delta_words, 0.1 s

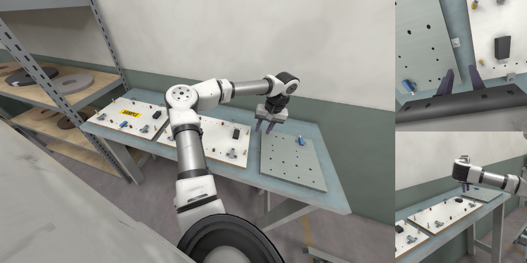R 300 439 437, 0 100 -1, -94 1 33, 36. Base. Head 28 46. Camera 494, 0 72 70, 100 0 0

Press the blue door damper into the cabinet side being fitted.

R right 56 near 8 tipaway 0 B500500500
